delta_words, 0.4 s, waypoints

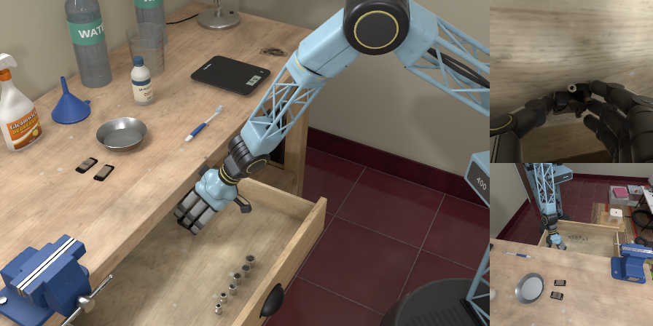R -139 1070 1055, -52 85 8, -45 -19 -87, 47, tips 0 -38 176, 30 36 178, 0 33 179, -30 31 178. Camera 1823, 0 64 77, 100 0 0

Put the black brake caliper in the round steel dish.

R down 2 near 1 tipaway 0 close 15t500507499i500495499m500496498r500497499
